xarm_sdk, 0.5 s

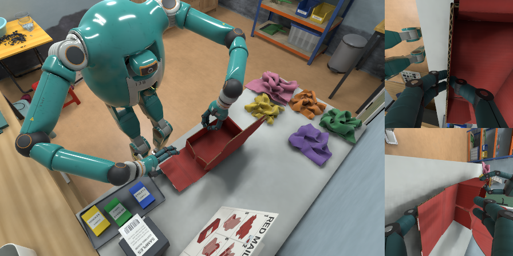R 463 -174 845, 8 82 -57, 7 57 82, 89, tips 0 -54 145, 12 53 147, -12 52 147. L 466 61 859, -21 -24 -95, 98 -10 -19, 0, tips 0 7 145, 12 -7 146, -12 -7 146. Base. Camera 823 -435 1633, -41 45 -79, 72 69 2
right.set_servo_cartesian([462.7, -174.0, 844.5, 124.9, -0.6, 174.1])
right.set_gripper_position(602)
right.move_thumb(0.0, -54.0, 145.5)
right.move_index(11.5, 52.7, 147.1)
right.move_middle(-11.5, 52.2, 146.9)
left.set_servo_cartesian([465.9, 61.1, 859.0, -168.4, 14.9, 87.1])
left.set_gripper_position(0)
left.move_thumb(0.0, 6.9, 144.6)
left.move_index(11.5, -7.2, 145.9)
left.move_middle(-11.5, -7.4, 146.1)
base.move(0.0, 0.0, 0.0)

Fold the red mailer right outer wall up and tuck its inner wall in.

right.set_servo_cartesian([460.5, -166.9, 848.6, 122.7, -0.5, 172.1])
right.set_gripper_position(601)
right.move_thumb(0.0, -53.1, 145.9)
right.move_index(11.5, 53.0, 147.0)
right.move_middle(-11.5, 52.5, 146.9)
left.set_servo_cartesian([448.7, 62.4, 826.2, -183.6, 15.6, 83.0])
left.move_thumb(0.0, -12.3, 134.3)
left.move_index(11.5, 8.0, 138.0)
left.move_middle(-11.5, 8.4, 138.3)
